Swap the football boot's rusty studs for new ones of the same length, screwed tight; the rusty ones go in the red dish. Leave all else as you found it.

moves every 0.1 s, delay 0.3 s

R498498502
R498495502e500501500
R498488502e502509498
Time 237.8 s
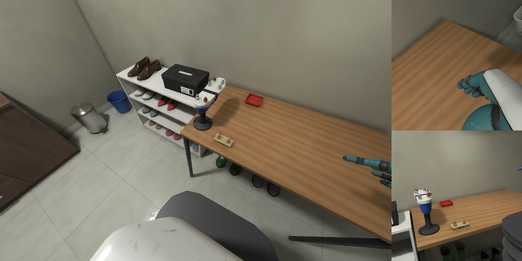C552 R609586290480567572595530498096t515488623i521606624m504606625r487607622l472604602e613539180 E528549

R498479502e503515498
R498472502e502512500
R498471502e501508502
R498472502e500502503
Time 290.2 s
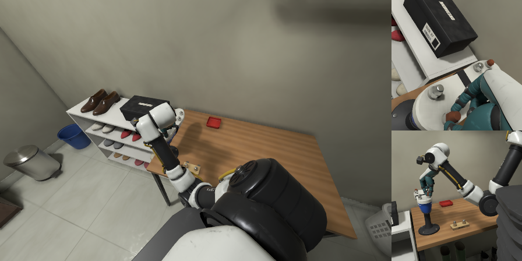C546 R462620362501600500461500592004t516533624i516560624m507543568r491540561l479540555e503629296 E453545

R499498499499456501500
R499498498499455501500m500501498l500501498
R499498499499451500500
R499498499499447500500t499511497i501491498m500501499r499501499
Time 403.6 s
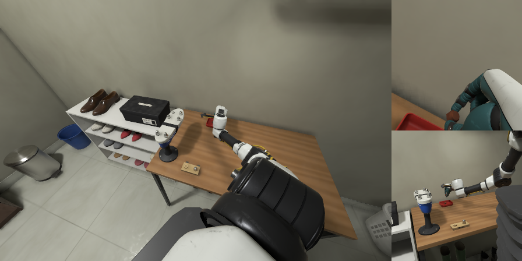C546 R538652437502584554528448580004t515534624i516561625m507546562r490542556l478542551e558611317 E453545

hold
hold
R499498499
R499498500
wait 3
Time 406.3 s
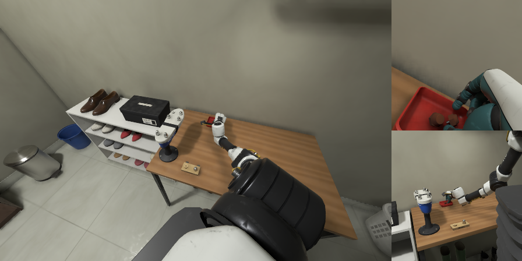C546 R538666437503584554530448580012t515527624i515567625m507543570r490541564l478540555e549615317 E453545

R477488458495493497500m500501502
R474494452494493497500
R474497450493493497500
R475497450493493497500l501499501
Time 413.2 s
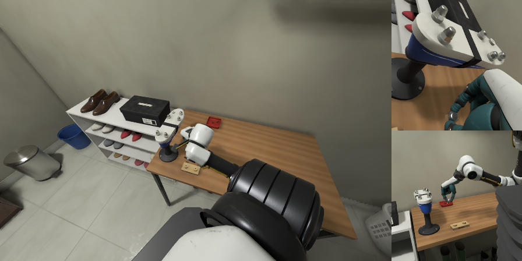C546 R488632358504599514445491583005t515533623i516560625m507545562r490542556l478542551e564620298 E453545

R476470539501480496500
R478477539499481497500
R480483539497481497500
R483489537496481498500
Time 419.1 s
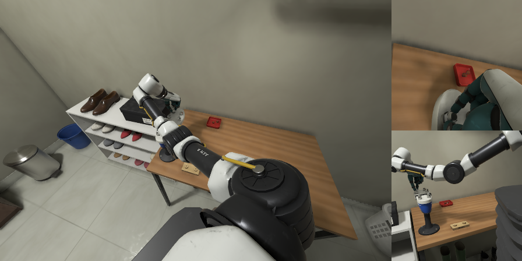C546 R466619410500600500579500562005t516533624i515560625m507545562r490543556l478542551e484593326 E453545

R500500498500490500500t500495500i499504500
R500500499500473500500i500504500
R500499499500456500500t500497500
R501498498500445500500i500502500m500500502r500499504l500500502
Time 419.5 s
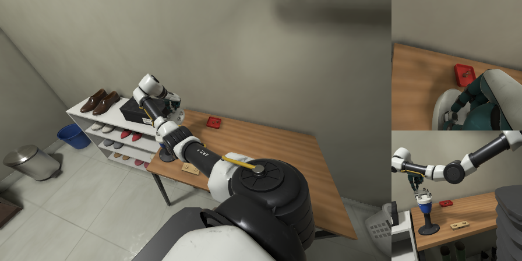C546 R465620410500600500577500563007t516532624i516562625m507545562r490543556l478542551e484594326 E453545

R501497498501443501500t499499500m500498507l501498505
R501497499501442501500m500499509r500498507l500499503
R500498499500441500500m500499508l501498505
R499498499500441500500r500501503l500500503
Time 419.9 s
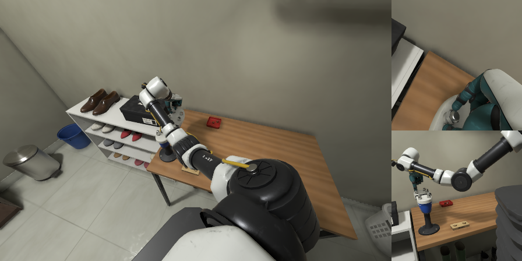C546 R465620410500600499536501593013t516528624i515566625m507545562r490543557l478542551e494605324 E453545

R499498498500441501500r500500502l500500502
R500497498500442501500m499500502r500500502l500500502
R501497498500444501500t500504500i500496500r500499502l501499502
R500496499499458502500t500505500i500495500
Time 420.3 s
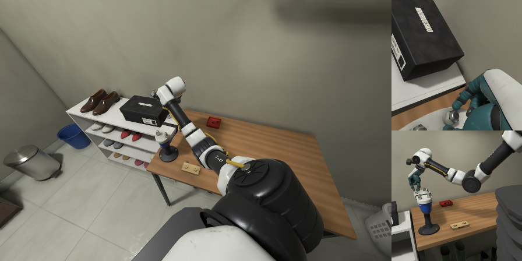C546 R465621410501600500457501590013t515527624i515567625m507543572r490541564l478540557e511609328 E453545

R500497499499475502500i500495500
R500497499500492501500t499500500i500499500
R500498498500503500500t500505499i501495499r500500499
R500498498500522500500t501511497i502490497m500500497r500500497l500500498
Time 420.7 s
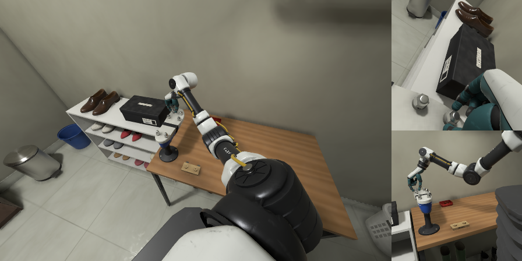C546 R465620410501600500408501539009t515530624i515564626m506543574r490541566l479539559e519600335 E453545

R500499498500540500500t501516495i502484495l501500497
R500498498500553500500m500500497r500500497
R500498498500558500500m500500497r500500497l501501497
R500498499500561500500t503514496m500500497
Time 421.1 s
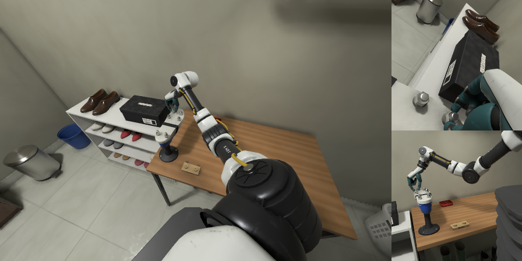C546 R465620410500600500413500549004t515533624i516560625m506543572r490541564l479539558e520603333 E453545

R500498499500562500500m500500497r500500497l500500498
R500498498500561499500m500500497r500501497l500500498
R500498498500562499500
R500498498500559499500t502512496i502488496m500500497r500501497l500501498
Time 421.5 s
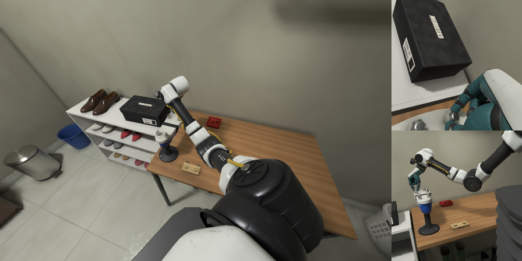C546 R465620410499600499464500593003t514533624i516560625m506543569r490540561l479540555e511609327 E453545

R500498498500557499500t502511497i502489496m500500497l500501498
R500498498500550499500t501506498i501494498m500500499r500500499l500500499
R500498497500539499500t500501500i500499500m500500501r500500501l500499501
Rt500498500i499502500m500500502
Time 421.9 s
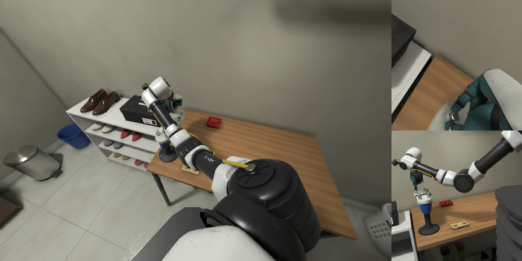C546 R465620410499600500544501590003t515533624i516560625m506544566r490541558l479540553e492604324 E453545

R500498498500492499500t500496500i499503500
R501498498500470499500t501495500i500505500m500500502r500500502l501500502
R501498498500456500500i500505500m500500505r500498503l501500504
R501497498500448500500i500503500m500500505r500498503
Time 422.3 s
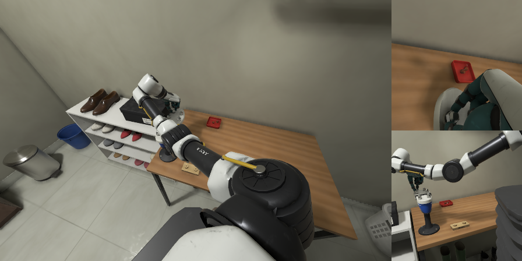C546 R466620410500600500583500556006t514532624i515562626m506543566r490541558l478540553e483593326 E453545

R501498499500442500500m500500505r500498503l500500504
R500498499500439500500t500499500m500500502r500500502l500500502
R499498499500439500500m500500502r500500502l500500502
R499497498500438500500m500500502r500500502
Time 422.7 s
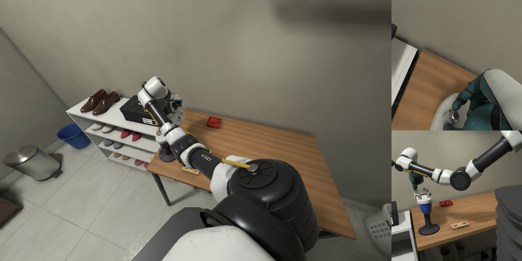C546 R466620410500600500544500590013t515528624i515567626m506543570r490540561l479540556e492604324 E453545

R500497498500439501500r500500502
R500497499500441501500l500500501
R500497499500447502500t500504500i500495500r500501502
R500497499500460502500r500501501
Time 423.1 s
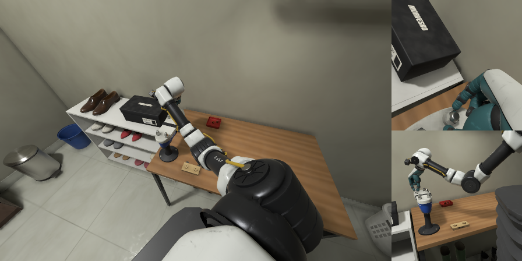C546 R465621410501600500453501588013t515527624i515567626m506543573r490539564l479539559e515608329 E453545

R500497499499477501500t500504500i500495500
R500498498499493501500t500504500i500496500
R500498498500509501500t500501500
R501498498500530500500t500505499i501494498m500500499r500500499l501500499
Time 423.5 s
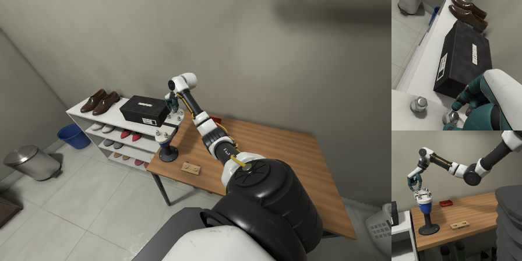C546 R465620410500600501409500542008t515530624i515563626m506543574r490540566l478539560e519600335 E453545

R500498498500547500500t501510497i502488496m500500497r500500497l501500497
R500498498500556500500t502513495i503485494
R500498499500561500500t502513496m500500497r500500497
R500498498500562500500t502514496i502484495m500500497r500500497l500500498
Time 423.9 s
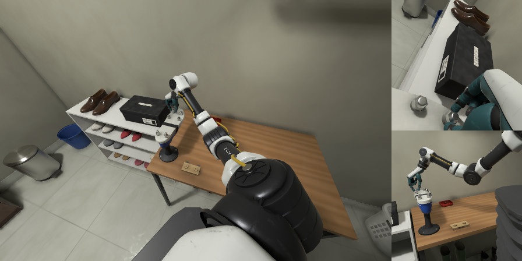C546 R465620410500600500416500554006t515532624i515561626m506543574r490540566l479540560e520603333 E453545

R500498498500561499500m500500497l500500498
R500498498500562499500t503514496m500500497r500500497l500500498
R500498498500560499500m500500497r500500497l500501498
R500498498500556499500t502512496i502487495m500500497l500501498
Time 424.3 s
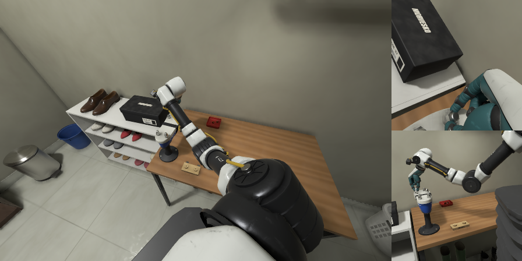C546 R465620410499600499480500598004t514533624i517560625m506543570r490540562l479540556e507609326 E453545

R500498498500552499500t502510497i502489496
R500498497500541498500t501505499i501495499m500500499
R500497497500527499500t500501500i500500501m500500502r500500501l500499501
R500498497500504499500t500498500i499502500m500500502
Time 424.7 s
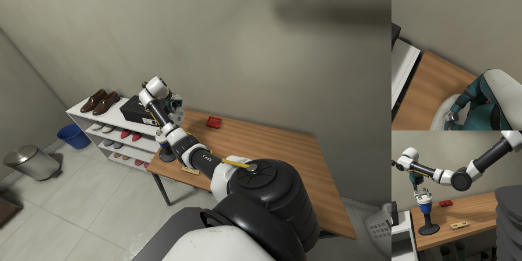C546 R465620410499600500564501577004t515533624i516560625m507544566r490540559l479541553e486597325 E453545

R500498498499480500500t500496500i499503499
R501498498499464500500t500494500i499506499m500500502r500500502l500500502
R501498498500454500500t500496500m500501503r500501503l501499502
R500498498500446500500m500501504r500500504l501499503
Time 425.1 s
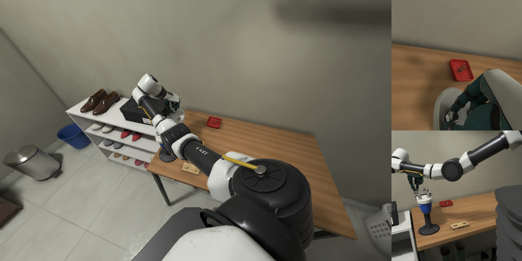C546 R466620410500600501584500555006t515532624i515562626m507543567r491540559l478540554e483591327 E453545

R500498499501441500500i500501500r499501503
R500498499501439500500i500499500r499500503l500500502
R500498499500439500500m499500502r500500502l500500502
R500497499500439501500r500500502
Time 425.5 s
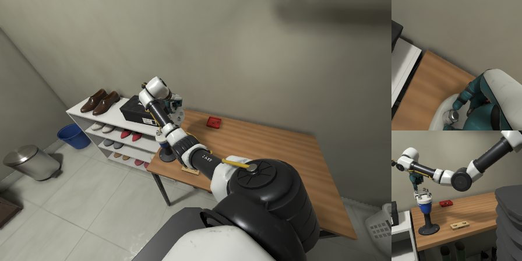C546 R465621410500600499538501592014t515527624i515568625m507544570r491540562l479539556e493605324 E453545

R500497499500440501500
R500498498500441501500i500498500m500499502
R500497498500448501500t500504500i500494500
R500497499499459501500m500500501
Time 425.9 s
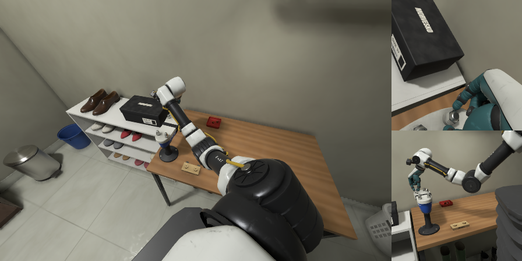C546 R465621410501600500457501591014t515527624i515567626m506544572r490540565l479539559e512609328 E453545

R500497499499473501500i501494500
Rt500503500
R500498498500497501500t500503500
Ri500495498
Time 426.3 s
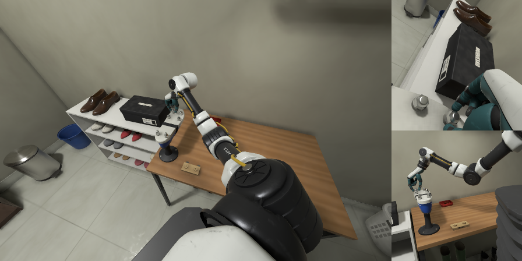C546 R465620410501600501409501540009t515529624i515563626m506543574r490540566l479539559e519600335 E453545

Rt501508497i502489496m500500498r500500498l500501498
R500498499500505500500t501513496i502485495m500500497r500500497l501500497
R500498499500523500500t501512496m500500497
R501498498500543500500t501513496i502486495m500500497r500500497l501501497
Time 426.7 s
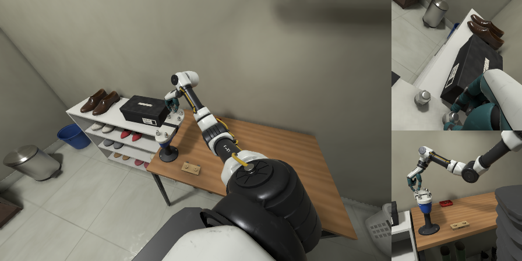C546 R465620410500600500405500530006t515531624i516561626m506544574r490540566l479539559e519598336 E453545

R501498498500555500500m500500497r500500497l501501498
R501498498500559500500m500500497l500500498
R500498498500561500500m500500497r500500497l500500498
R500498498500562499500
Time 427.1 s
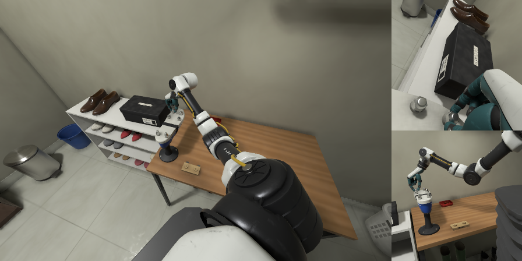C546 R465620410500600500417500556004t515532624i516559625m506544571r490540562l479539556e520603333 E453545

R500498498500561499500m500500497r500501497l500501498
R500498497500561499500
R500498497500559499500
R500498497499557499500t502511497i502487496m500500498r500501499l500501499
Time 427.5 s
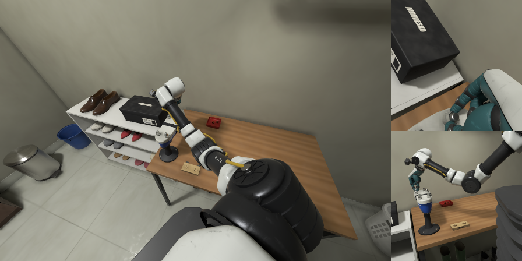C546 R465621410499600500495500600004t514532624i516559625m506544567r490540559l479540553e501609324 E453545

R500497497499549499500t501505498i501494498m500500499
R500497497500538499500t500499500i500501500m500500501r500500501l500500501
R500497497500512499500t500497500i500502500r500499501l500499501
R500498497499483499500t500496500i499504500
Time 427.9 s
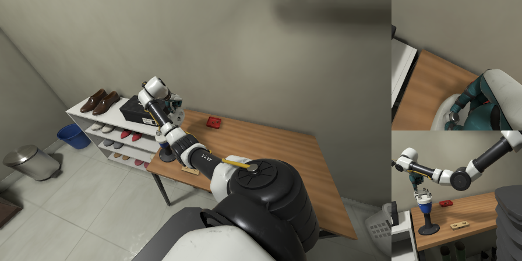C546 R465621410499600500561501579004t514532624i516559625m506544565r490541557l479541552e488600324 E453545

R501499497499463499500t500496500
R501498498500452500500t500499500
R500498499500445500500i500501500
R500498499500440500500
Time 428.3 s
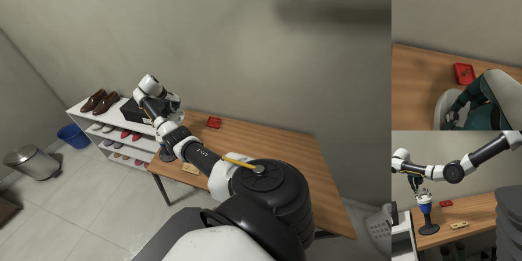C546 R466620410500600500576500565009t514530624i515563626m506544566r490541558l478540552e485595326 E453545

R500498499500439500500
R500497499500439501500i500502500m500500501r500500501l501500501
R500497499500439501500t501499501m500499503r500500503
R500498498500439501500m500499504r500499504l501498503
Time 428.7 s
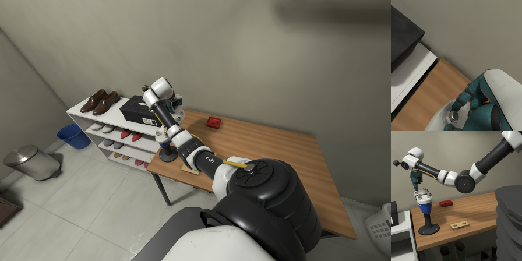C546 R465621410501600499504501600011t514529624i515564625m506544566r490541558l478540552e503609325 E453545

R500498498500442501500t501502501i500496500m500500507r500500507l500499506
R500497498500451501500t500505500i500495500
R500497499500461501500t500506500i500494500
R500497499499479501500t500505499i500496499m500500501
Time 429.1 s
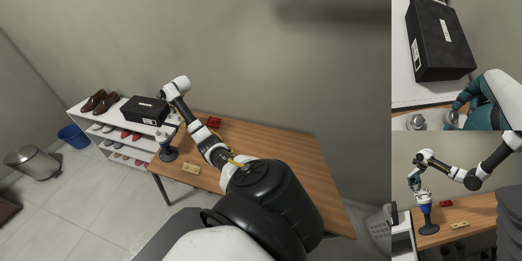C546 R465621410501600500436501577012t515528624i515566626m506543569r490540561l479540554e516607330 E453545

R500497499499496501500t500510497i501491497m500500498r500500498l500500499
R500498498500520501500t501515495i502487495m500500497r500500497l501500497
R500498498500540500500m500500497
R500498498500553500500t501515495i502487495m500500497r500500497l501501497
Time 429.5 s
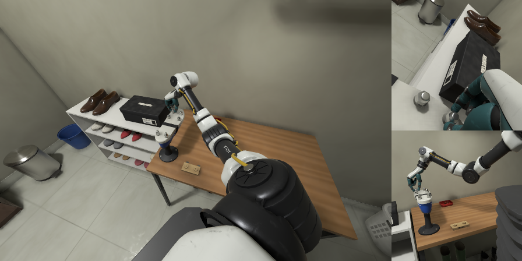C546 R465620410501600500406500533006t515532625i515561626m506544574r490540566l479539559e519599336 E453545

R500498499500559500500m500500497r500500497
R500497499500561500500i502486495m500500497l500500498
R500497498500562500500m500500497r499500497l500500498
R500498498500562499500
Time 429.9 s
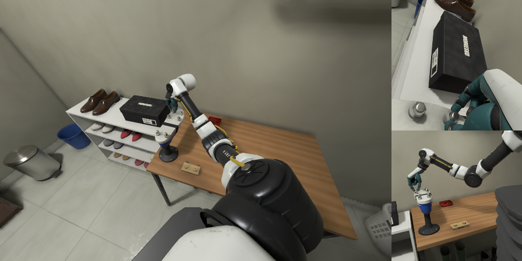C546 R465621410500600499436500577004t515534624i516560625m507544570r491540562l479540556e515608329 E453545

R500497498500562499500t502514495m500500497r500501497l500501498
R500497498500559498500
R500497498500556498500m500500497r500501498l500501498
R500497498500550499500t501509498i501492498m500500499l500500499
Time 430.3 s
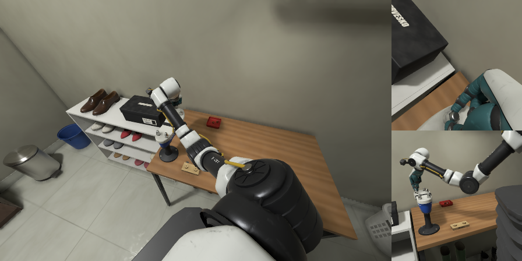C546 R465621410499600499515501599004t515534624i516560625m507544567r490540559l479540553e497607324 E453545

R500497498500539499500t500502500i500499500m500500501r500499501l500500501
Rt500498500i500502500
R501497497500492499500t500496500i500504500
R501498498500470500500
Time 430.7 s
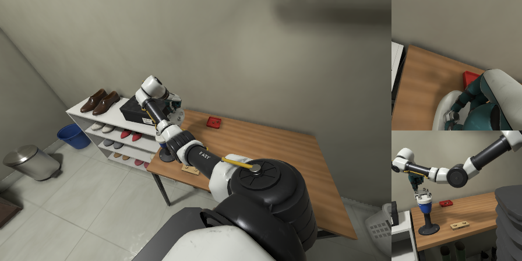C546 R465621410499600500577501563004t515533624i516561625m507544564r490541557l478541551e483593327 E453545

R501498498500456500500
R500498498500448500500t501497500m500499503r500500502l500500502
R500498498500441500500i500501500m500498504r500500504
R500498499501440500500i500502500m500499504r500499504l501498503
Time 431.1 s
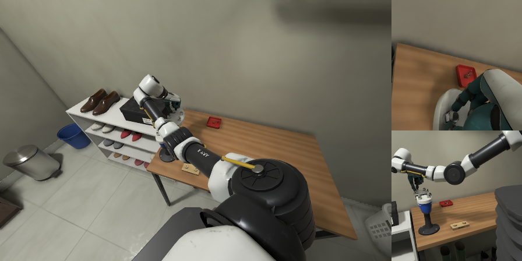C546 R466621410500600500572500570009t514530624i516564625m507544566r490540558l478541553e486596325 E453545

R500498499501439501500t500499500m500499503r500500502l501498503
R500498499500439501500r500500502l500499504
R500498498500439501500m499500502r500500502
R500497498500440501500m499500502l500500502
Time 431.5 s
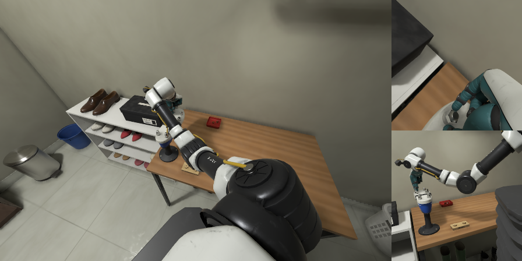C546 R465621410501600500494500600012t515527624i516566625m507543570r490540562l479540556e506609325 E453545

R499497498500445501500t500505500i500496500m500501503r500500502
R499497499500456501500
R499497499499469501500i500496500
R500497499499484501500t500504500i500495500
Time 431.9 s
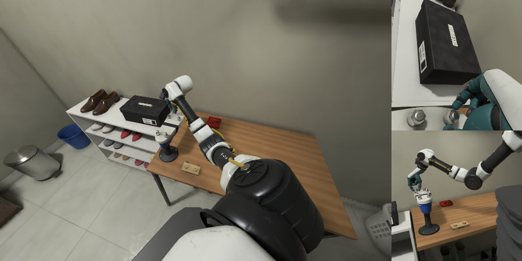C546 R465621410501600500429501570013t515527624i516567625m506542572r491540564l478539559e518606331 E453545

Rt500503499i500497499
Rt501508498i501493498m500500498r500501498l500501498
Rt501513496i502489496m500500497r500500497l501500497
Rt501514495i502488495l501501497
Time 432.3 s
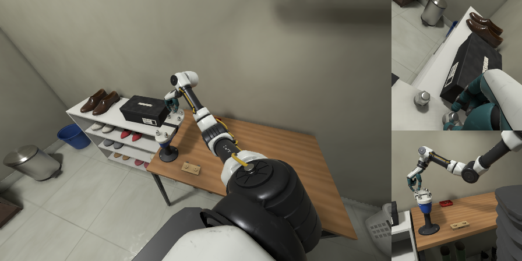C546 R465620410500600500405500531007t515531625i516563625m507543574r491540565l479539559e519598336 E453545

Rt501515495i502487495m500500497r500500497l501501498
R500498498500508500500i502487496m500500497r500500497l500500498
R500498498500527500500m500500497l500500498
R500498498500546500500m500500497r499500497l500500498
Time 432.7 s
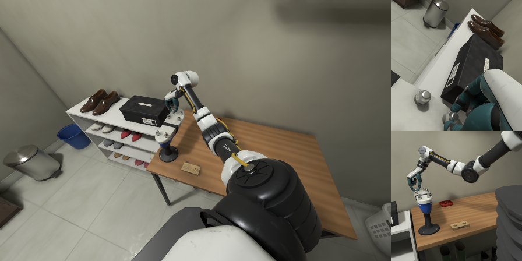C546 R465620410500600500405500530004t516533624i516560625m507543572r491540563l479539557e519598336 E453545

R500498498500556500500m500500497l500501498
R500498499500559500500
R500498499500561499500t503514496m500500497r500501498l500501498
R500498498500562499500
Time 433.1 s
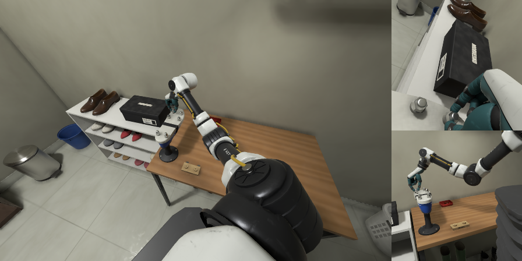C546 R465621410500600499426500567003t514533624i517560625m507543568r490540559l479540554e518606331 E453545

R500498498500561499500
R501498498500561499500m500501498r500501499l500501499
R500498498500559498500
R500498498500556498500t502511496i501490496
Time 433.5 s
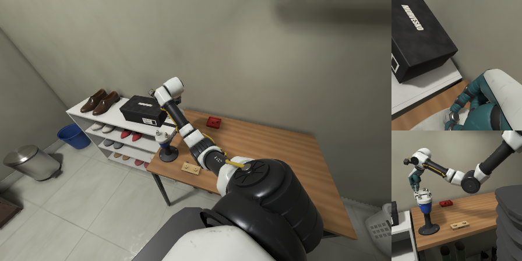C546 R465621410499600499488501599003t514533624i517560625m507543565r490541557l478541552e505609325 E453545

R500498497500547498500t501504499i500496499m500500501
R501498497500535499500t500499500i500501500m500499501r500499501l500499501
R501498497500506499500t500497500i500503500
R501498498499478500500t500495500i500504500
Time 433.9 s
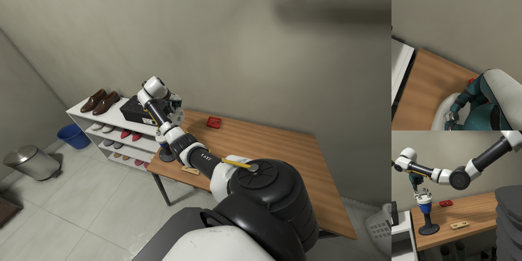C546 R465621410499600500570500571004t515533624i516560625m507544563r490541556l478542551e485595326 E453545

R501498498499460500500
R501497498500450500500m500500501
R500498498501443500500i499501500m500500505r500500503l500500502
R500498499501440500500i499501500m500500506r500499504l501497503
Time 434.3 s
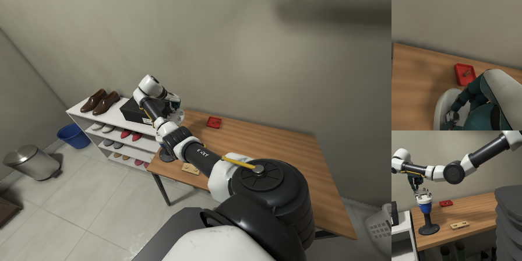C546 R466621410500600500574500567008t514530624i516563625m507544564r490540557l478541552e485596326 E453545

R500498499500439500500t500499500i499501500m499500506r500500507l501498505
R500498499500438500500m499500505l501499504
R499498499500438501500i500501500m499500504l500500503
R499497498500440501500m500500502r500500502
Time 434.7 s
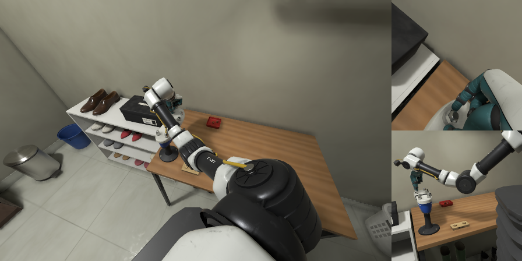C546 R465621410500600500510500599012t515528624i516566625m507543568r490540560l478540554e500608324 E453545

R500497498499444501500t501504500i500496500m500501502l500500502
R500497498499454501500
R500497499500467502500
Rt500503500i500496500
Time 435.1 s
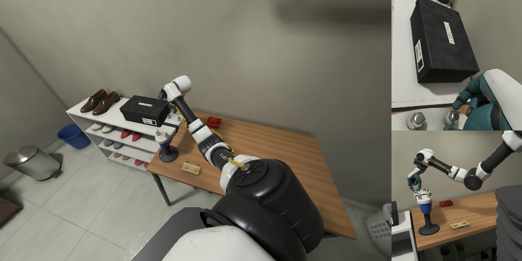C546 R465621410501600500432501574013t514527624i515567625m506543573r490540565l478539558e517606330 E453545

R501497499500501501500t500503500
R501498498499524500500t500501500
R500498498499543500500t500506498i501494497m500500498r500500499l501500499
R499499498500555500500t501511496i502487495m500500497r500500497l501500497
